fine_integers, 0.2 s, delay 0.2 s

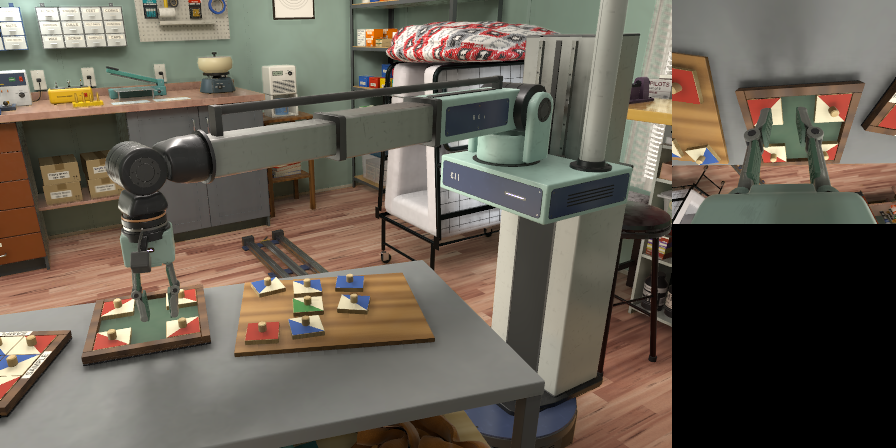R 939 158 70, 0 0 -100, 98 -22 0, 31. Base. Camera 1031 948 475, -44 -83 -34, -88 47 -3
93892,15830,6966,24531,19588,-65,3106,0,0,0

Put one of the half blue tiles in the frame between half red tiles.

82475,20372,7064,24867,19286,-33,3106,0,18,-1
